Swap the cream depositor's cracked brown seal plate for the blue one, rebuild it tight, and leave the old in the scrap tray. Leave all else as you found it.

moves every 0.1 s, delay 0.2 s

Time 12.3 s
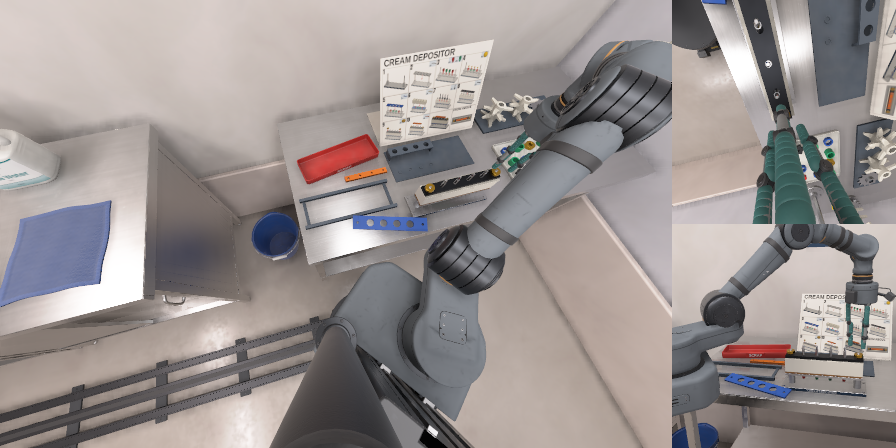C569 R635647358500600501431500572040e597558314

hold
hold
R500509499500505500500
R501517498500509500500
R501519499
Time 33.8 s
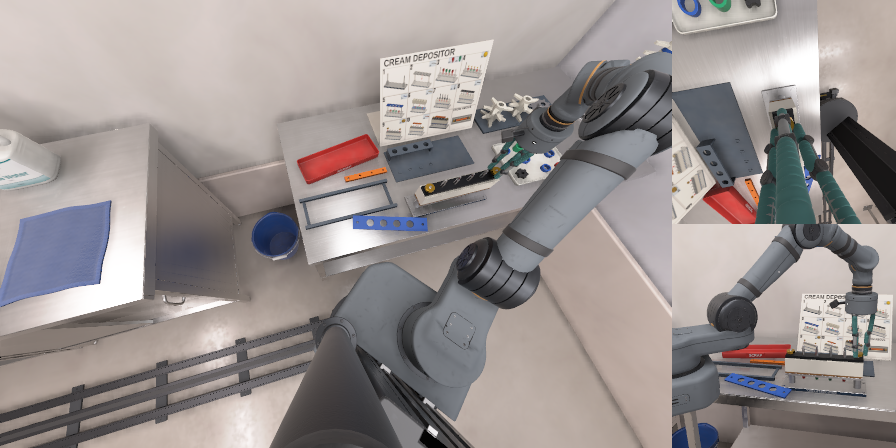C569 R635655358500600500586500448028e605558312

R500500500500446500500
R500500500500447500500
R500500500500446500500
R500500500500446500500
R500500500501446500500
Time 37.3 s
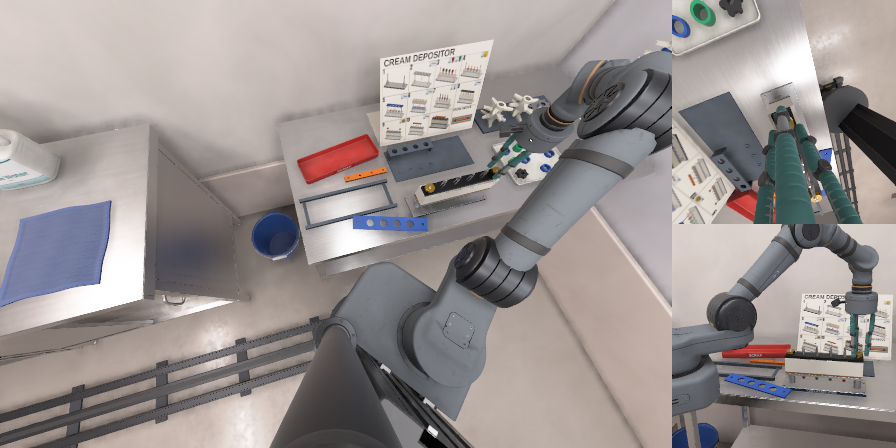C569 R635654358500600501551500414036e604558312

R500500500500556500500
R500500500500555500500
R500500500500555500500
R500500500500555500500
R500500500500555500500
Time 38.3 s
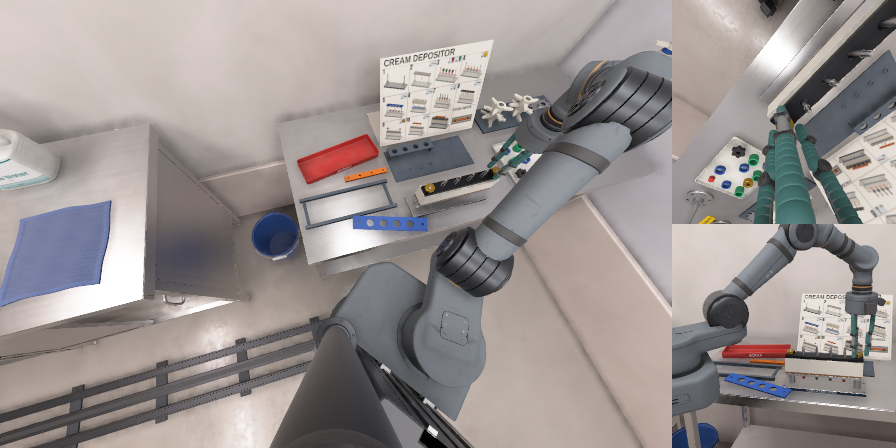C569 R635654358500600501401500489036e600559315

R500500500500482500500
R500500501500465499500
R500500500500453499500
R500499500500447500500
R500499500500446500500
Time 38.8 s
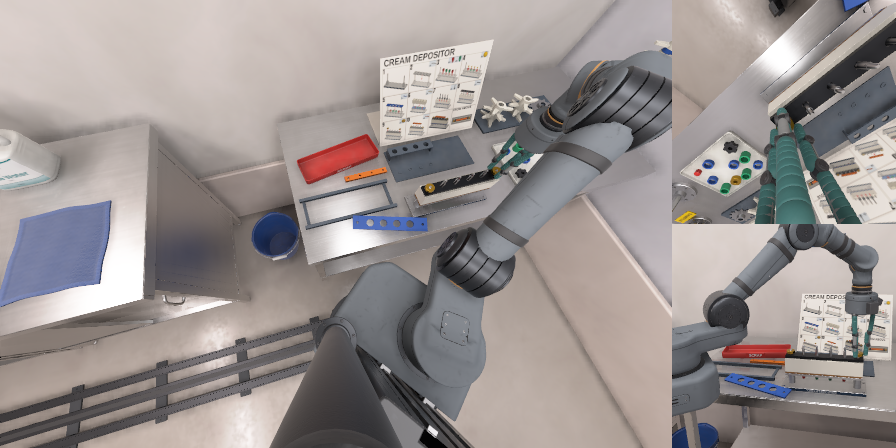C569 R635655358500600501408501461029e600559315

R500499500500447500500
R500499500500446500500
R500499500500446500500
R500500500500446500500
R500500500500447500500
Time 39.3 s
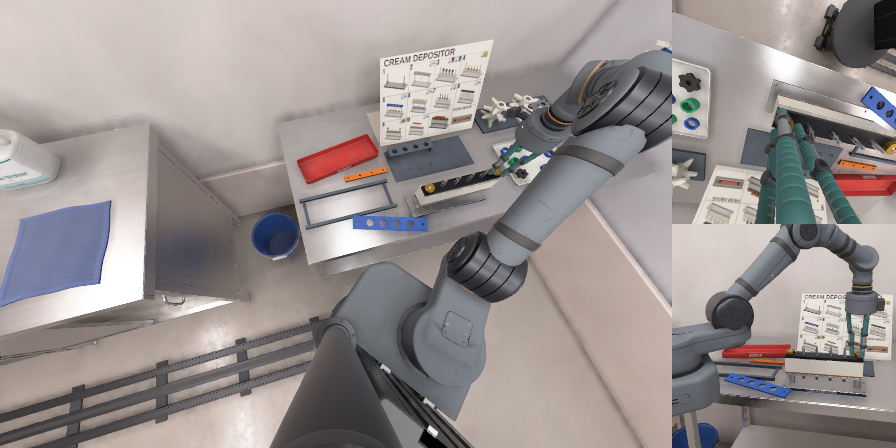C569 R635654358500600501484501401029e602558313

R500499500500447500500
R500499500500446500500
R500499500501446500500
R500499500501446500500
R500499500500446500500
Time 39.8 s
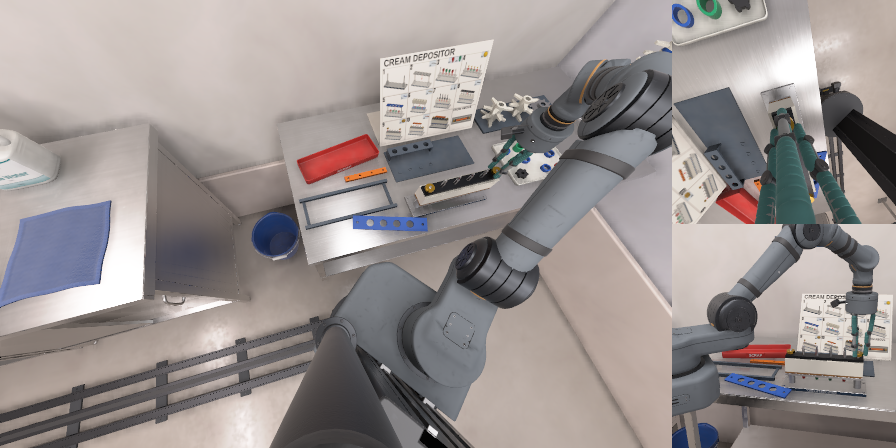C569 R635654358500600500574500432029e604558312

R500499500500447500500
R500499500501446500500
R500499500501446500500
R500499500500446500500
R500499500500446499500
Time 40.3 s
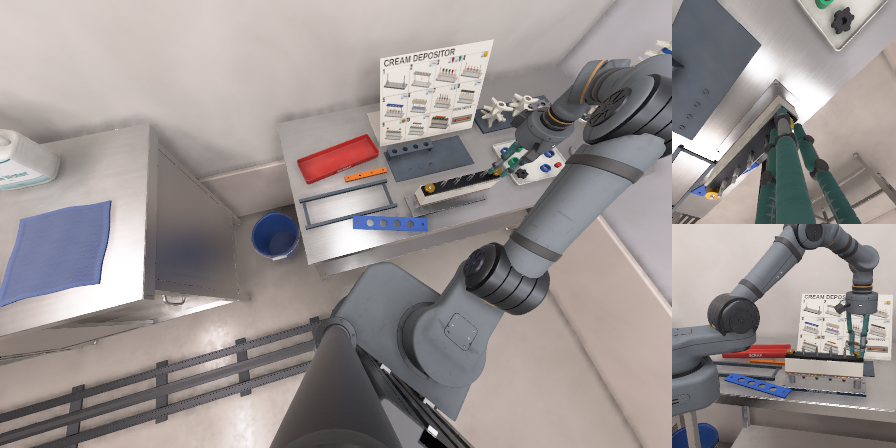C569 R635654358500600501597500526029e606559311

R500499500501447500500
R500499500500447500500
R500498500500446499500
R500498500500446499500
R500498500500448500500
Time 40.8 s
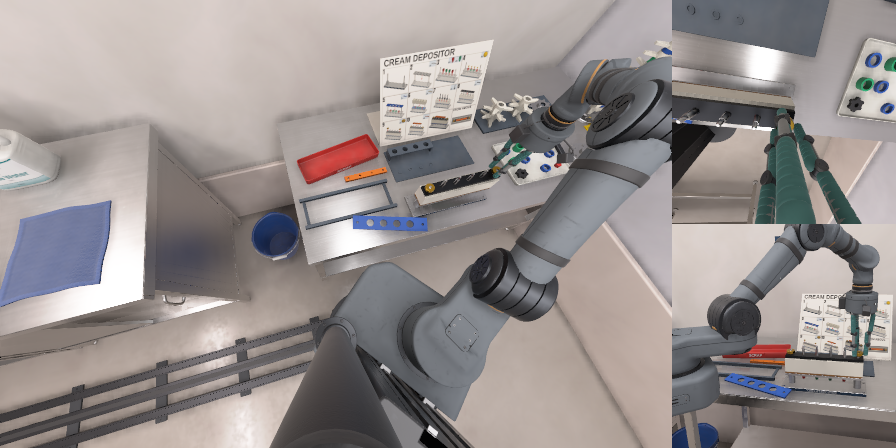C569 R635654358500600501531499595029e608559310

R500499500500455500500
R500499500500465500500
R500500500500480500500
R500500500
hold
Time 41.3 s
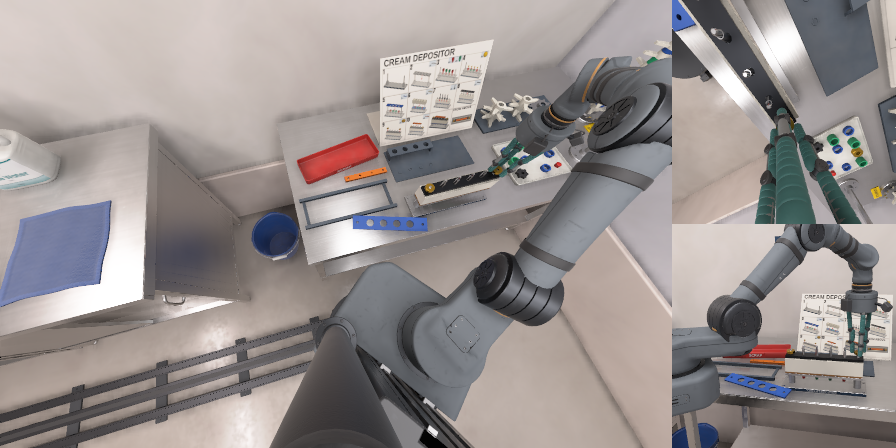C569 R635653358500600501451500587029e608560309

hold
R500492500500509500500
R500483500500518500500
R500479499500519500500
R501481499500519500500
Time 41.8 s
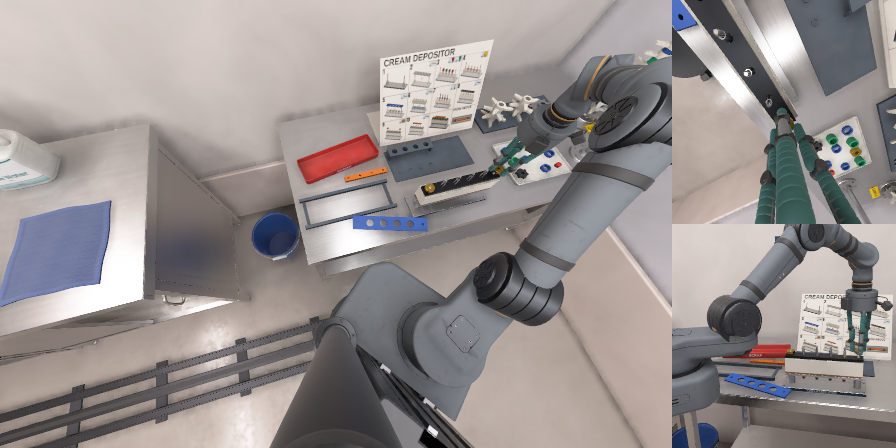C569 R635651358500600501459500591029e608559308

R507486498500528501500
R512490496500539501500
R515497495500548500500
R516503495499552500500
R516508494499554500500
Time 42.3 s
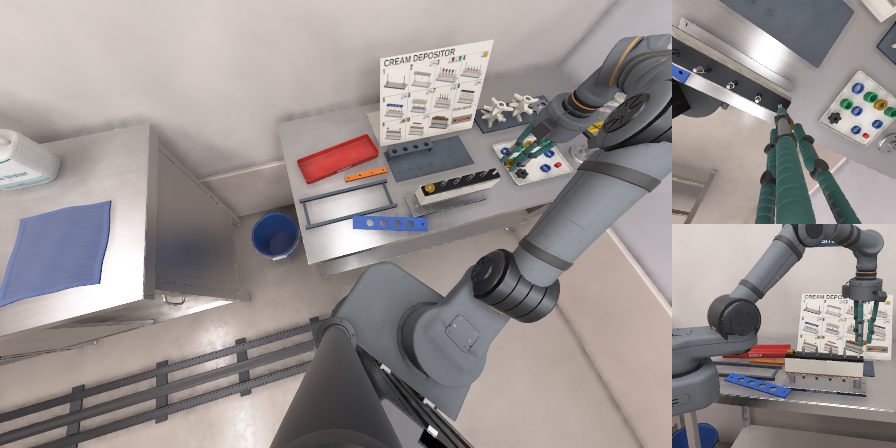C569 R638643356500600501513499599029e608557307

R517512494500554500500
R517516494501554500500
R517520494500555500500
R517526495500555500500
R516531496500553499500
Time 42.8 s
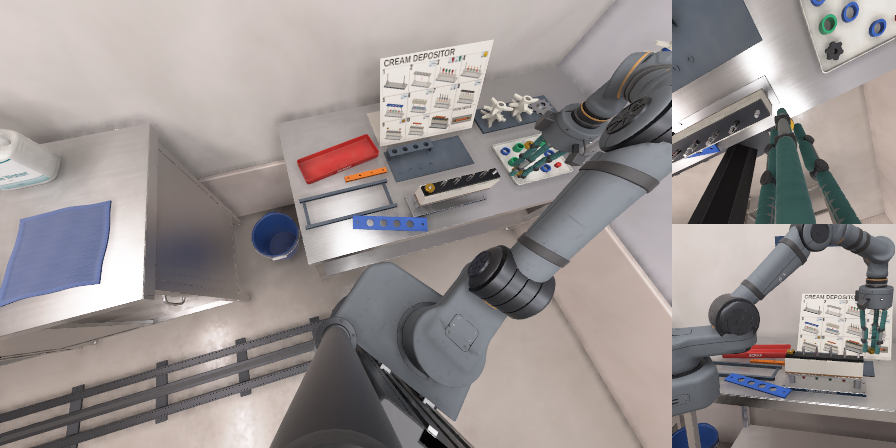C569 R648649353500600501591500542029e612560307

R514538495500547499500
R512544495500538499500
R508548497501525500500
R504548499501512500500
R501540500501504499500
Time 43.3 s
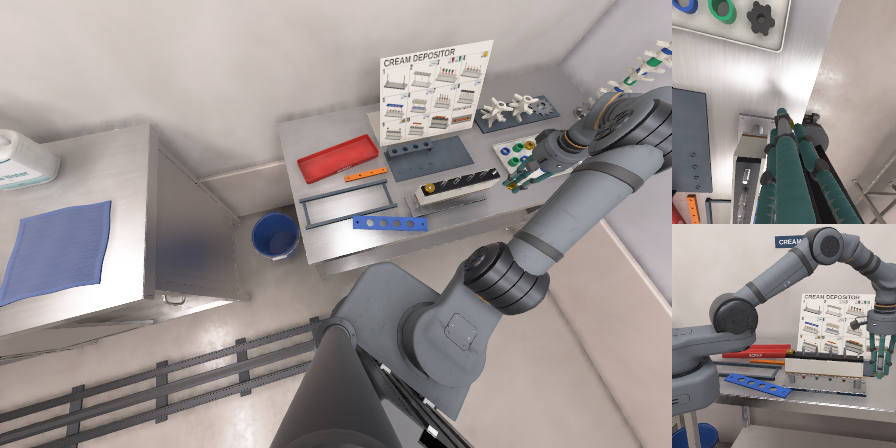C569 R655672350500600500590500457029e620571312

R499530501
R499518500
R500510500500500500500
hold
hold
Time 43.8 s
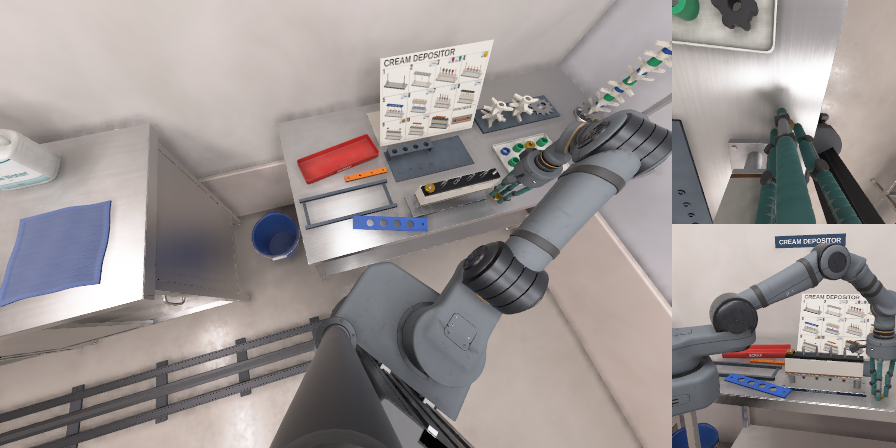C569 R655686350501600501589500454029e622578315

R500501500500500500513
hold
hold
hold
R500498500
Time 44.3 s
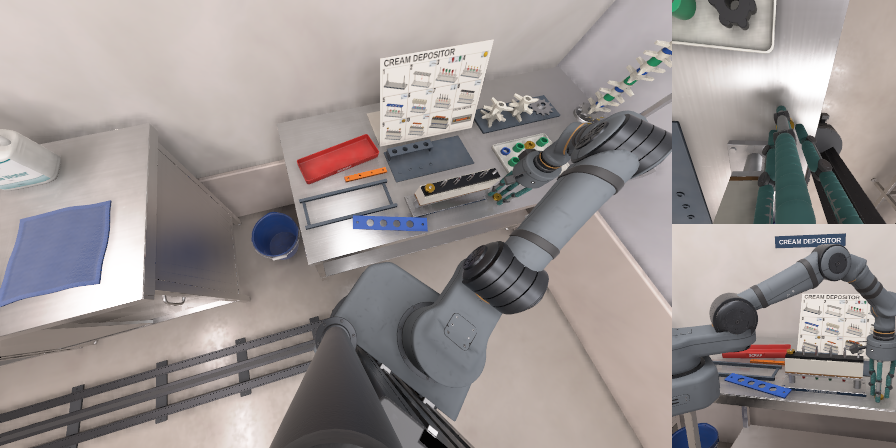C569 R655687350500600501589500453042e622578315

R501488500
R500475500
R500460500
R499450500500501500497
R496448500500504500500
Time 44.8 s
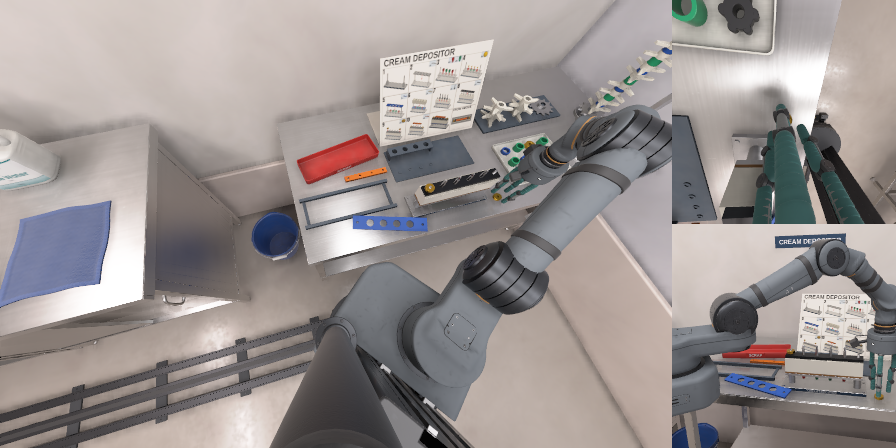C569 R655680350501600501589500454042e621575314

R490450499499510501500
R481454498499520501500
R473457497499530501500
R464461496499540501500
R458466495499547500500
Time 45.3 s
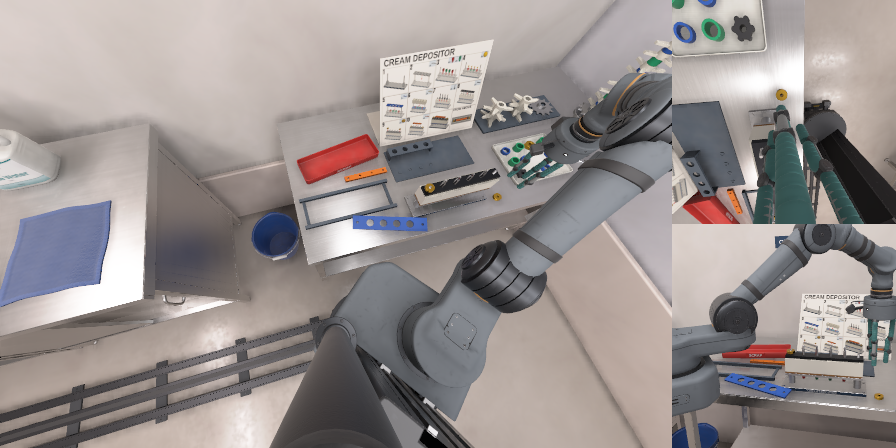C569 R650653350501600501576500436039e614561308

R454473495499552500500
R452478495499554501500
R452483495499554501500
R452487495499554501500
R452491495499553501500
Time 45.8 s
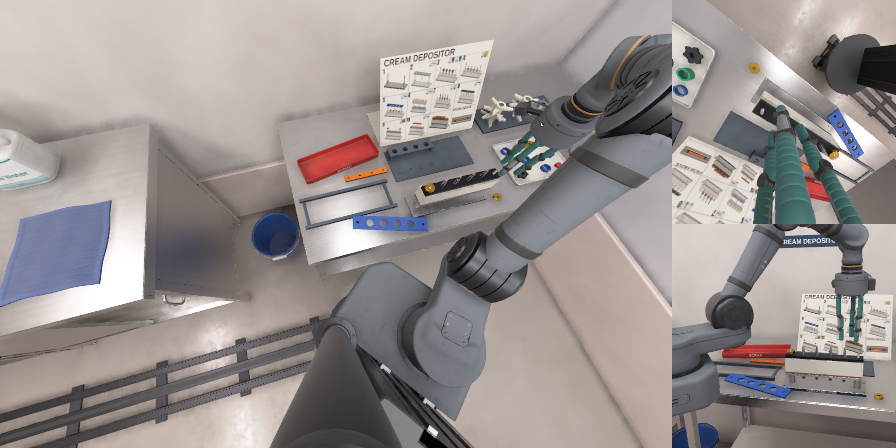C569 R627637348501600501496501400039e595547302

R452493494499554501500
R453496494499554500500
R453500495499554500500
R453505495500553501500
R454509495500552501500
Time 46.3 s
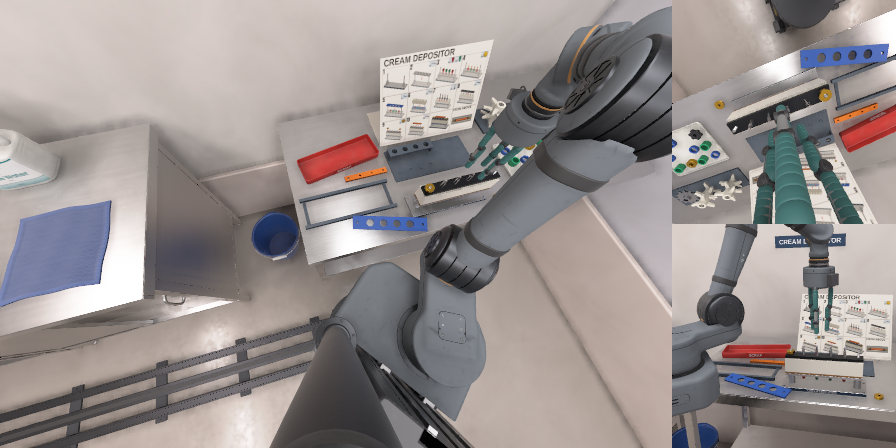C569 R601633345501600501414501449039e574540297

R459515495499548500500
R466520496499540500500
R477522498500527501500
R489521499500514501500
R496516499500506500500
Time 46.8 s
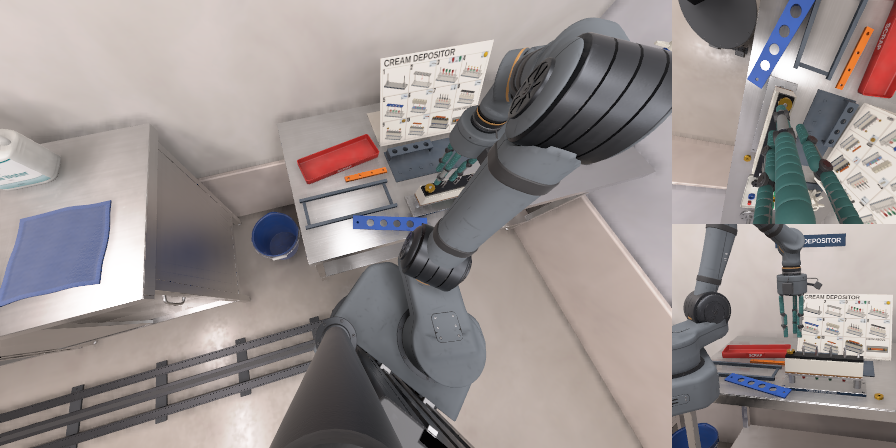C569 R580641343501600501405500531039e558539295

R499510500
R500505501500500500500
R500502500
hold
hold
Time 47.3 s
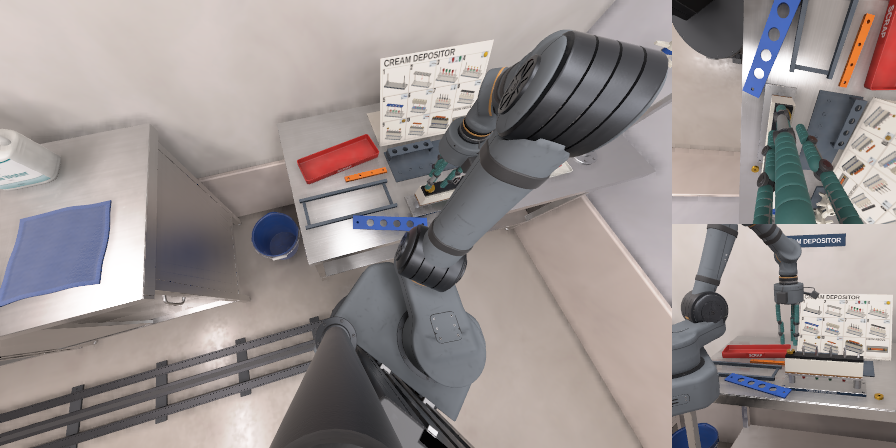C569 R578647343500600501408500539039e557540298

R500510500500504500500
R501519500500507500500
R501520500500506500500
R501515500500502500477
R500509500
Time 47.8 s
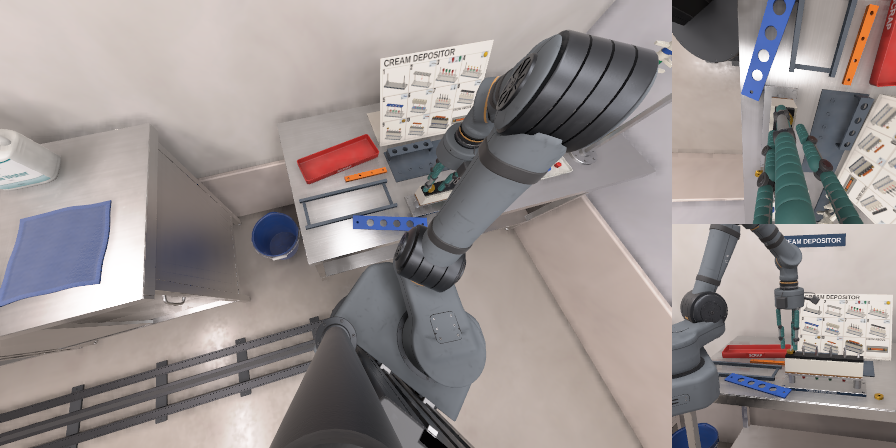C569 R578652343500600501411500545039e558541300

hold
hold
R500500500
hold
hold
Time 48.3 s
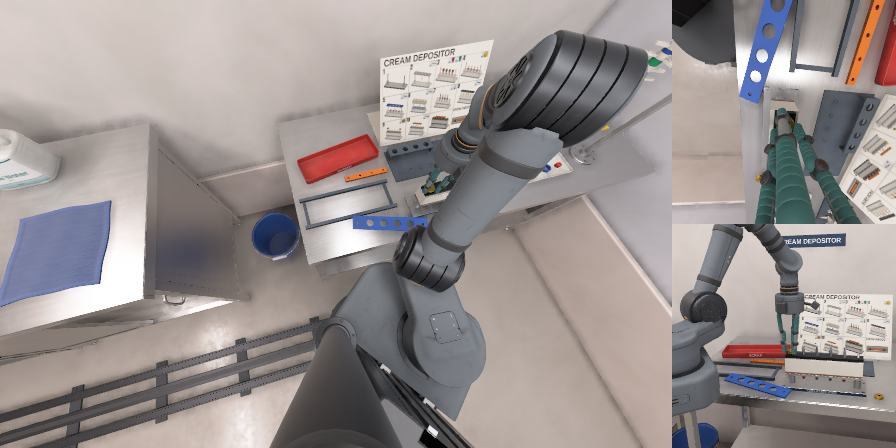C569 R578656343500600500411500545028e559542303

hold
hold
R501500500500491500500
R500500500500480500500
R500500500500465500500
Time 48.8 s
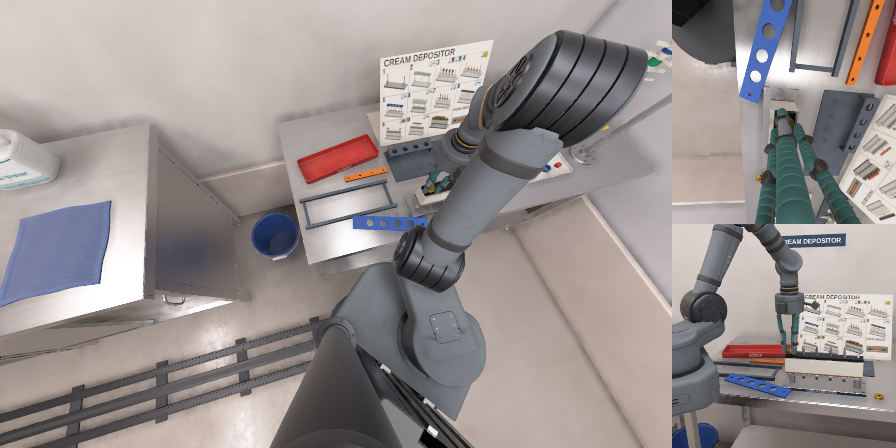C569 R578656343500600500410500544028e559542303

R500500500500453500500
R500500500500448500500
R500500500500447500500
R500500500500447500500
R500500500500446500500
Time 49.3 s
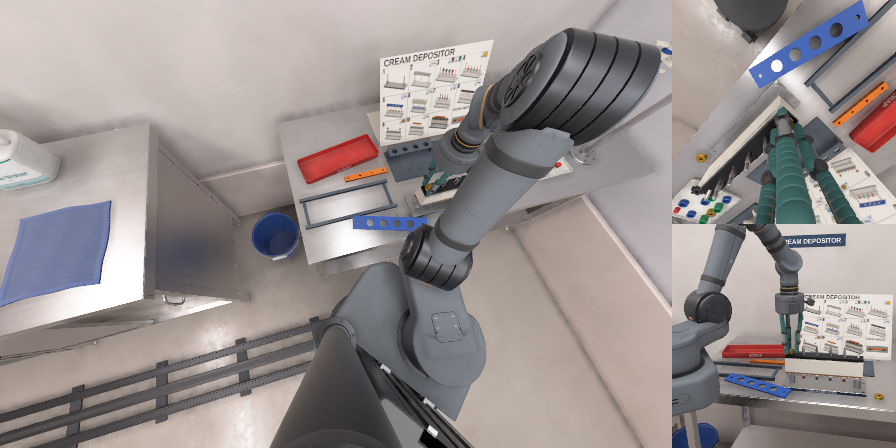C569 R578656343500600500404500471028e560542303

R500500500500447500500
R500500500500447500500
R501500500500447500500
R501500500500446500500
R501500500500446500500
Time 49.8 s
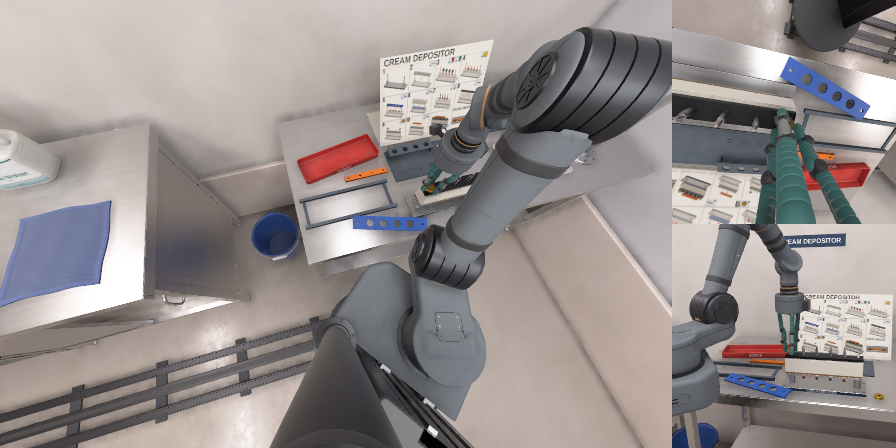C569 R578656343500600500472500404028e563541302

R501500500500447500500
R501500500500446500500
R501500500500446500500
R501500500500447500500
R501500500500447500500
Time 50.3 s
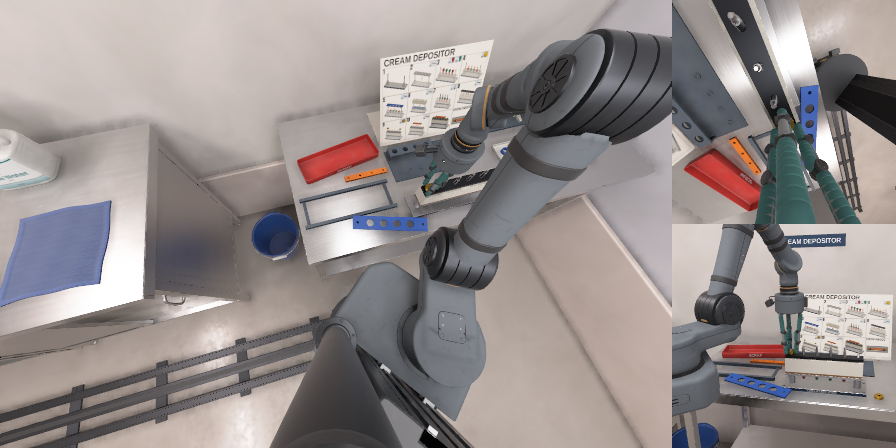C569 R578656343500600500566500425028e567541302

R501500500500447500500
R501500500500446500500
R501500500500446500500
R501500500500446500500
R501500500500447500500
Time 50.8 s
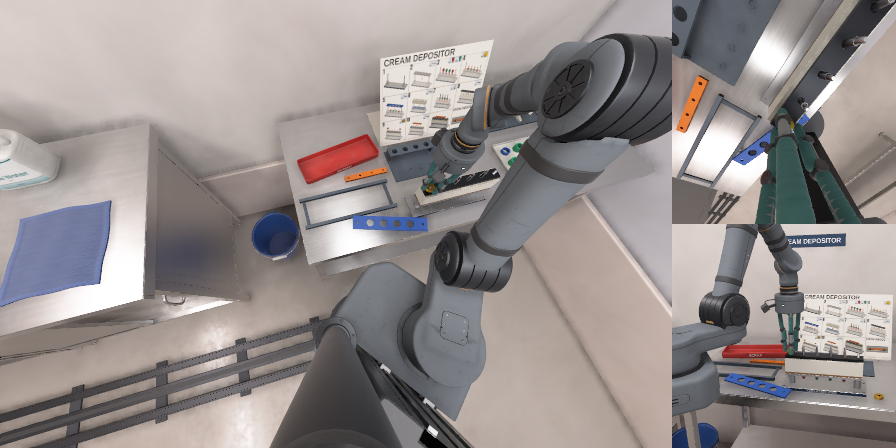C569 R578655343500600501599500515028e570541301

R501500500500447500500
R501500500500447500500
R501500500500447500500
R501500500500447500500
R501500500500447500500
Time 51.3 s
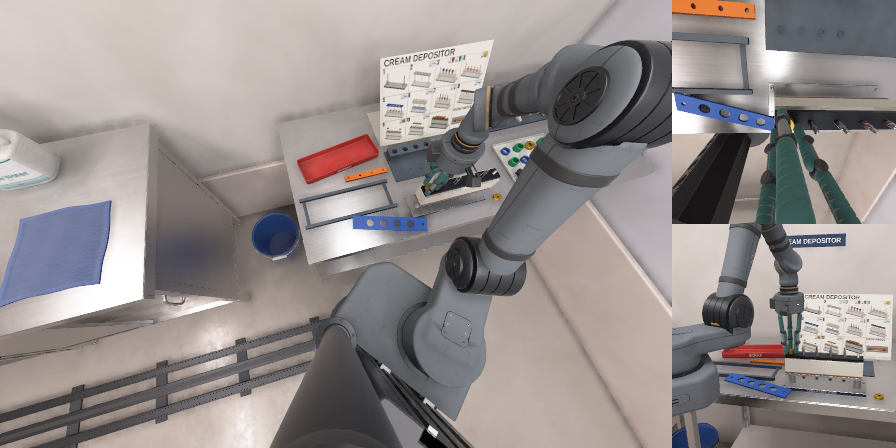C569 R578655343500600501542499591028e573541300

R501500500500446500500
R501500500500447500500
R501500500500447500500
R501500500500448500500
R501500500500455500500
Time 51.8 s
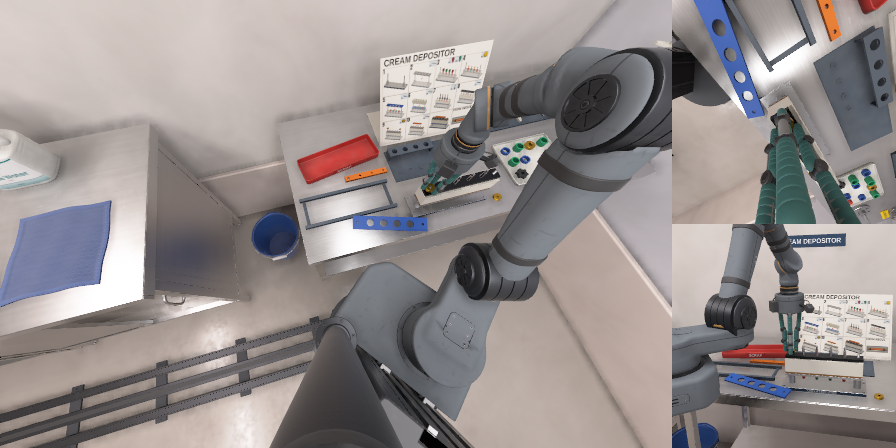C569 R578655343500600501447499585028e576542299

R501500500500465500500
R501500500500481500500
R501500500500493500500
hold
hold
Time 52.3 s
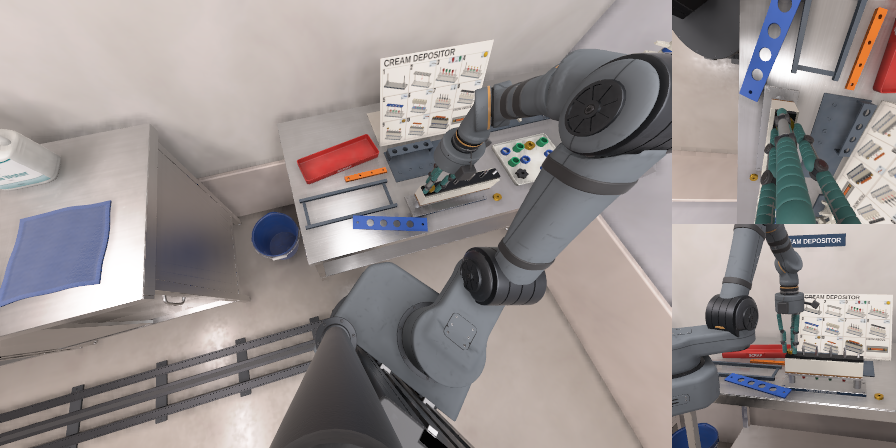C569 R578655343500600500408500538028e578543298

R501500500500512500510
R501500500500526500508
R501500500500540500500
R499500500500550500500
R499500500500554500500
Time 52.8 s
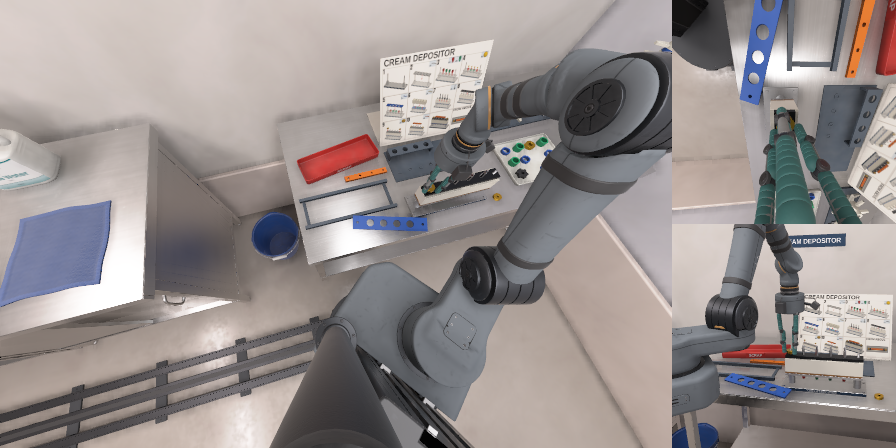C569 R578655343500600501420499560035e577543298

R499500500500555500500
R500500500500555500500
R500500500500556500500
R500500500500555500500
R500500500500556500500
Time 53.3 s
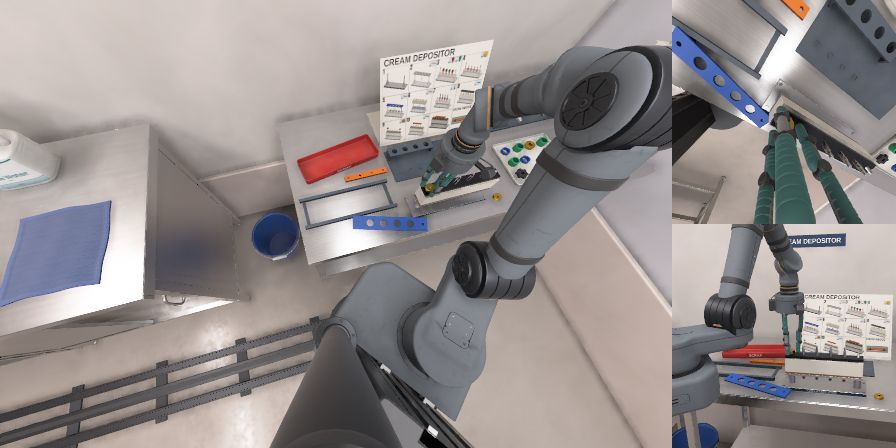C569 R578655343500600501507499600036e575542299

R500500500500556500500
R500500500500556500500
R500500500500555500500
R500500500500555500500
R500500500500555500500
